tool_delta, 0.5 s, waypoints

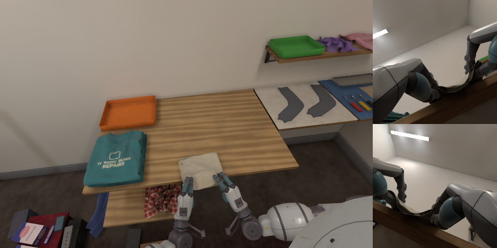R 97 852 471, -47 11 88, -6 -99 9, 0, tips 21 45 153, 31 63 155, 6 62 154. L -41 854 459, 11 11 99, -1 99 -11, 0, tips 22 -45 155, 30 -64 155, 12 -65 156. Base. Camera 1660, -5 71 71, 100 6 0

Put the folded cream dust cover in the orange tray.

R494542507522500500500t505537483i497472486m501490494 L498458507479500500501t505456479i498527487m495517491 B500500500
